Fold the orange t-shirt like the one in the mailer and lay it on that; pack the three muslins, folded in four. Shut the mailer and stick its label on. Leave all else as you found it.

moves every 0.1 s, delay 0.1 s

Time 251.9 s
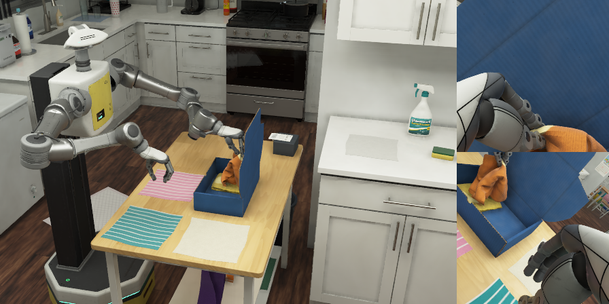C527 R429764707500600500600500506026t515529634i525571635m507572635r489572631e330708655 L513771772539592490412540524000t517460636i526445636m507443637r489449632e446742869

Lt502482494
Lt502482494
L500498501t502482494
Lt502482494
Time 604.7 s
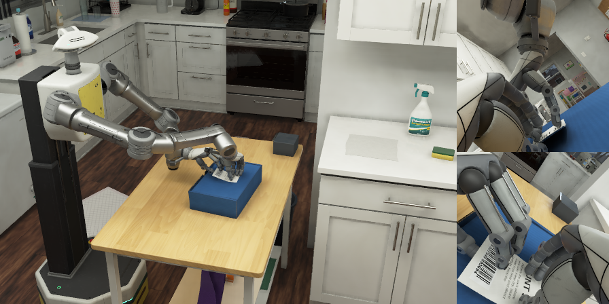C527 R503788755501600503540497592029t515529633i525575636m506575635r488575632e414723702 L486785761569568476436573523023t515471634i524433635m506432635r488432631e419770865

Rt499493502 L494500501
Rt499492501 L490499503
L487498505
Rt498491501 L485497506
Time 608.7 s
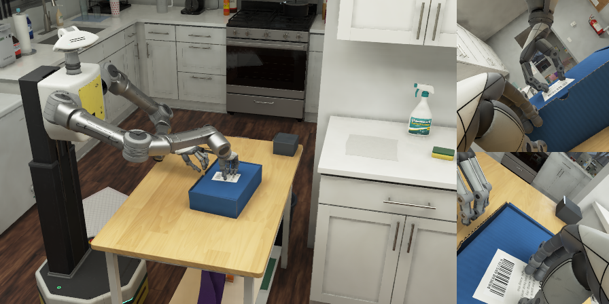C527 R497788757502600503539497592032t515527634i525575636m506575635r488575632e410723695 L467796784558578478427562529019t516467634i524433635m506432635r488432631e408772890

hold
hold
hold
Rt500500501
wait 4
R498502501
R497498501
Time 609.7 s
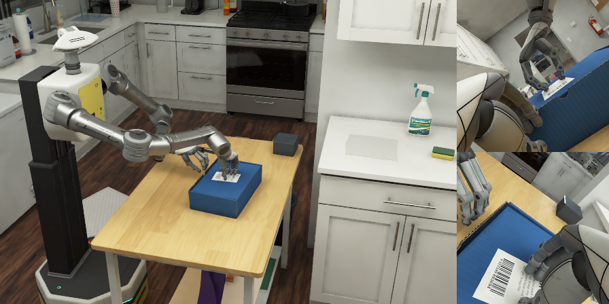C527 R497788757501600503540497592032t515527634i525575636m506575635r488575632e411722695 L467796784558578478427562529019t516467634i524433635m506432635r488432631e408772890

R495494502
R492491502
R488491503
R486495504
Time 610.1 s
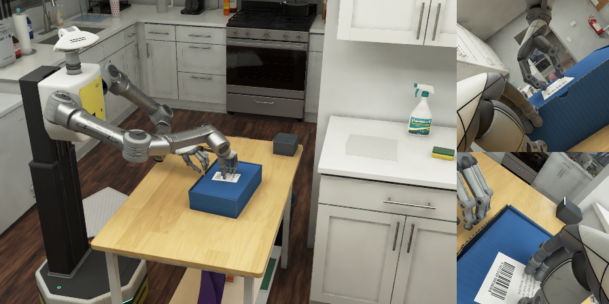C527 R495786757501600503539497592032t515527635i525575636m506575635r488575632e409721692 L467796784558578478427562529019t516467634i524433635m506432635r488432631e408772890

R485498505e498497494
R487500505
R491504504
R494509502
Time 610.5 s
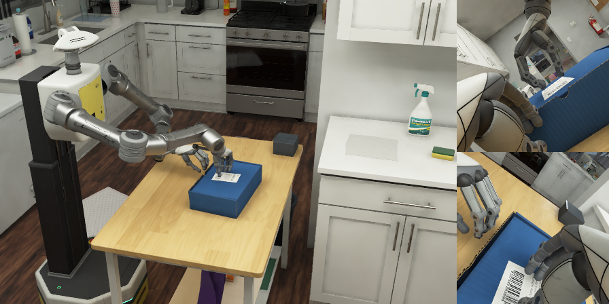C527 R489786760502600503539496592032t515527635i525575636m506575635r488575632e408720688 L467796784558578478427562529019t516467634i524433635m506432635r488432631e408772890

R496510501
R498509500
R498506500t500500499
hold
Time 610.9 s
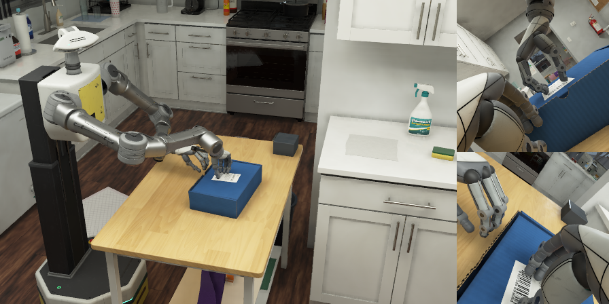C527 R489788760502600503540496592031t515527634i525575636m506575635r488575632e407722689 L467796784558578478427562529019t516467634i524433635m506432635r488432631e408772890

hold
hold
Rt500499501
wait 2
L501499500
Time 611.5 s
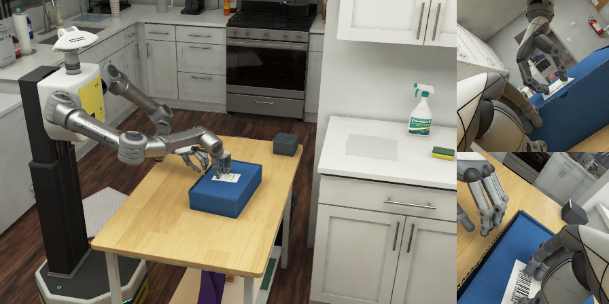C527 R489789760501600503539497592031t515527634i525575636m506575635r488575632e408722689 L467796784558578478427562529019t516467634i524433635m506432635r488432631e408772890

L503499499
L504499498
Rt500499501 L505499498
L506499498
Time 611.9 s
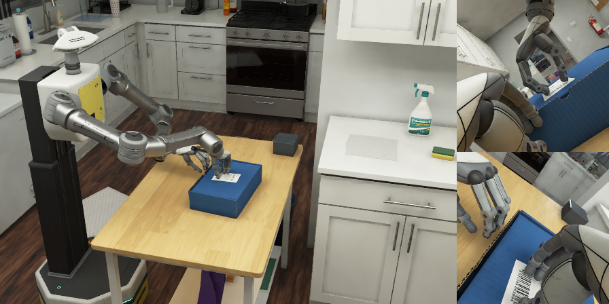C527 R489789760501600503539497592031t515527634i525575636m506575635r488575632e408722689 L469796784558578478427562529019t516467634i524433635m506432635r488432631e408772890

L506500497
L506500497
Rt500498501 L506500497
L506501498t500499501m501497502
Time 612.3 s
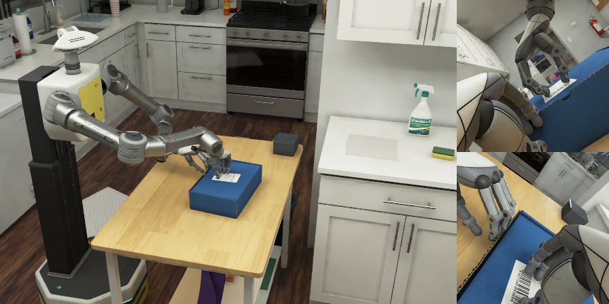C527 R489789760502600503539497592032t515527634i525575636m506575635r488575632e408722689 L471795783558578478427562528017t516467634i524433635m506435634r488432631e409772888

L504501498m501496502
hold
Rt500498500 Lm500494503
Lm500493503
hold
R498505500 Lm501492503
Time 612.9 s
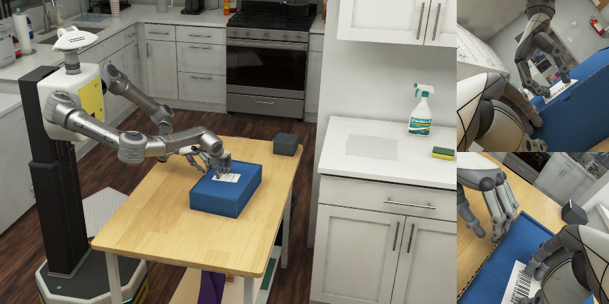C527 R489789760502600503539497592032t515527634i525575636m506575635r488575632e408722689 L472795783559578478427563528016t516466635i524433635m506436634r488432631e410772888

R498500500 L497501501m501491504
R498495500 L491501503m501490504e499498504
R499487500 L486499504
R498480500t500500499 L482495506m500499500
R496478498500502500500 L483493508m500504498
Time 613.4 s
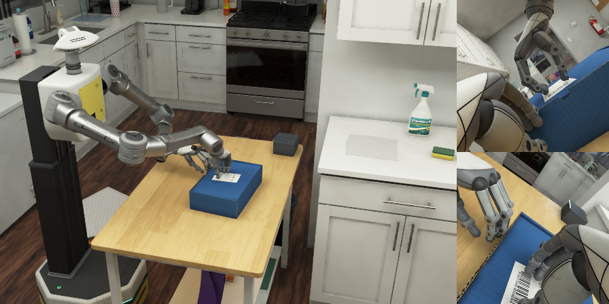C527 R489786760501600503539496592033t514525635i525575636m506575635r488575632e407719688 L468796784558578478427562528021t516466635i524433635m507426638r488432631e408772890

R495478495500505500500t500501500 L486491508m499505498
R494480491500506500500 L489488508m499504498
R492482486500506500500e492487485 L491485508
R490485483500505500500e489488483 L494482508
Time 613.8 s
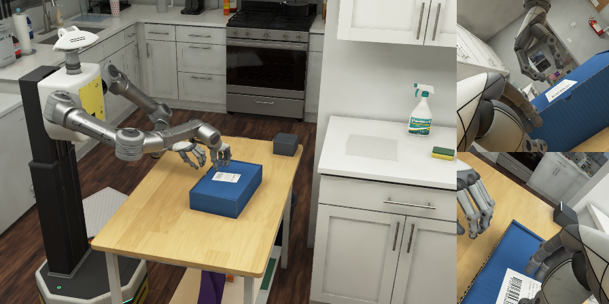C527 R487777757502600503545497589032t515526634i525575636m506575635r488575632e404714682 L463791787558578478427562529018t516466635i524433635m506432635r488432631e406771894

R489486482500505500500e488491483 L495481507
R490490484501504500500e491494487 L497483506
R492493487 L499487505
R495496493500501500500 L500493502
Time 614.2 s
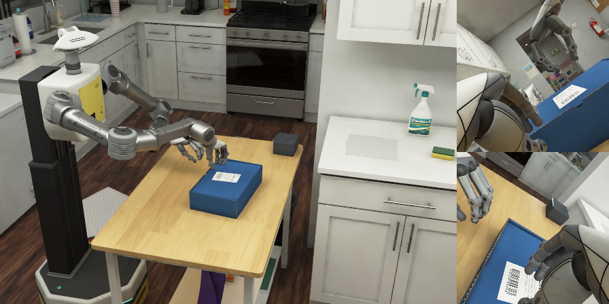C527 R483772749502600504551496586032t515526634i525575636m506575635r488575632e399710675 L461784790558578478427562529018t516466635i524433635m506432635r488432631e407768897

hold
hold
hold
R505500501500499500500
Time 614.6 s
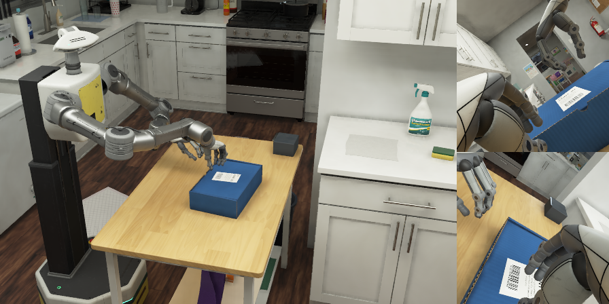C527 R483772749502600503552496585032t515526634i525575636m506575635r488575632e399710674 L461783791558578478427562529018t516466635i524433635m506432635r488432631e407768897

R512500502500498500500
R519502504500497500500
R523504505500497500500
R524507504500496500500
